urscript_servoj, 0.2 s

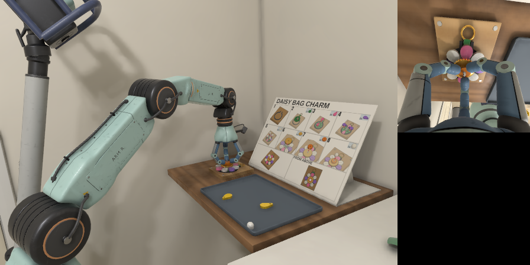R joints -25 34 56 -6 77 145, 575 245 40, 1 -1 -100, -48 -88 0, 19, tips 0 -15 132, 17 4 132, -16 12 132. Torso joints 63. Base. Camera 27 -596 390, 45 87 -22, 88 -47 -7
servoj([-0.4334, 0.6020, 0.9776, -0.1129, 1.3438, 2.5229])
rq_move(220)
set_thumb([0.000, -0.015, 0.132])
set_index([0.017, 0.004, 0.132])
set_middle([-0.016, 0.012, 0.132])
set_torso([0.063])
set_base([0.000, 0.000, 0.0000])

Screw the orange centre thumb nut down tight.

servoj([-0.4314, 0.6041, 0.9786, -0.1042, 1.3433, 2.6066])
rq_move(247)
set_thumb([0.000, -0.007, 0.126])
set_index([-0.003, 0.006, 0.122])
set_middle([-0.007, -0.002, 0.123])
set_base([0.000, 0.000, 0.0001])
